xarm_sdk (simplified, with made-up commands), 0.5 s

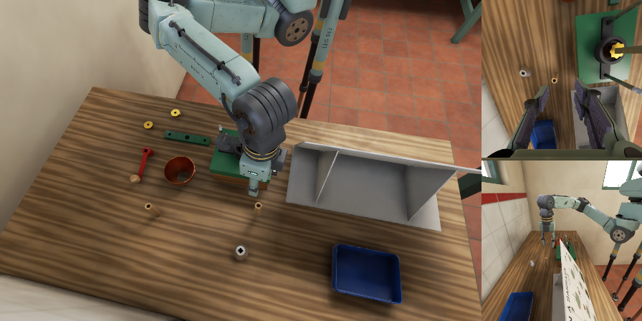R 699 -8 189, 0 0 -100, -99 14 0, 46. Base. Camera 932 11 725, -45 -11 -89, -19 98 -2
arm.set_servo_cartesian([698.8, -7.9, 189.5, 179.9, -0.3, -98.2])
arm.set_gripper_position(323)
base.move(0.0, 0.0, 0.0)

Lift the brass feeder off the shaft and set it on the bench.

arm.set_servo_cartesian([609.2, -47.2, 256.3, 179.8, -0.2, -108.8])
base.move(-0.1, 0.0, 0.0)
